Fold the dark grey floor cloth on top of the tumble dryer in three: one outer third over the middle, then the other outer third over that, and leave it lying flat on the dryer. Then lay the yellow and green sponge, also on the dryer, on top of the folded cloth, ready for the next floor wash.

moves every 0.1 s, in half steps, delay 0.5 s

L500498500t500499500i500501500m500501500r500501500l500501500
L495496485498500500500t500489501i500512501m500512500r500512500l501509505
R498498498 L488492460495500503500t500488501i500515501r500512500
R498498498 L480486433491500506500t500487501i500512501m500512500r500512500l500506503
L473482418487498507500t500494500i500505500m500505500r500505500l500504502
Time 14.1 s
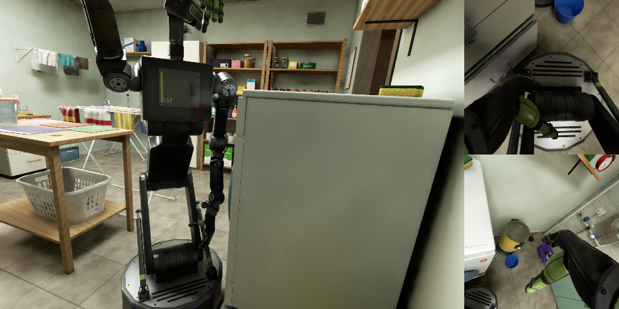C514 R483451426499600500543500410096t515488623i521606624m504606625r487607622l472604602e403424423 L465672503426566512448432551096t515512623i521394624m504394625r487393622l472395602e485559549

L469478408485498507500t500496500m500505500r500504500l500504501
L467476407485500507500t500493500i500504500m500502500
L467472407485502509500t500498500i500500499m500501500r500502500
L466468411485502509500t500501500i500499500m500501500l500502501
L466466411485500509500i500498500e502508459
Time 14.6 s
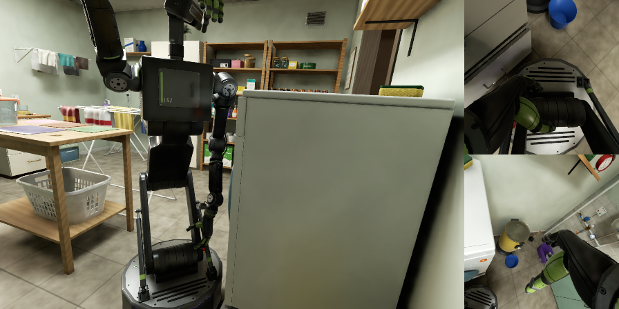C514 R483451426499600500543500410096t515488623i521606624m504606625r487607622l472604602e403424423 L462670492424564508449433554075t515498625i521410626m504407625r487407622l473406607e484560546

L464462411485502509500e508508458
L466460413485504509500l500499500e514508458
L464456413485504509500l500498499e518506456
L463454418487504509500e519504453
L461450420487504509500e521502451
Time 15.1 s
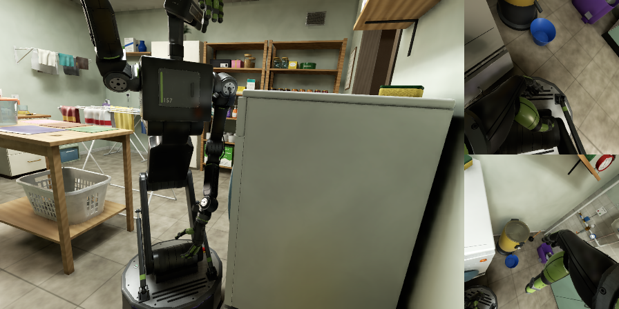C514 R483451426499600500543500410096t515488623i521606624m504606625r487607622l472604602e403424423 L452663467419558500455437564069t515495624i521411625m504410625r488410622l473410609e482563535

L462448422485506509500e520502449
L462446424485506509500e522500445
L459442427485508507500e523496442
L457440429485508507500e522492438
L454438432487510509500e521490433
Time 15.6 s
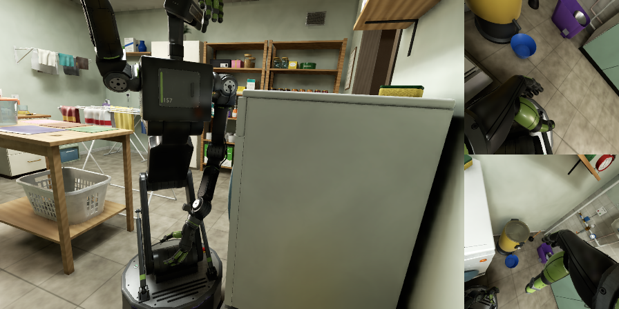C514 R483451426499600500543500410096t515488623i521606624m504606625r487607622l472604602e403424423 L442651443414551496462443573070t515496624i521410625m504411625r488410622l473412609e486565522

L450436437489514508500e520484429
L445432442489516506500e519478423
L443430448489518506500e515472422
L440430455489520504500e508466419
L436428458489522504500e500460418
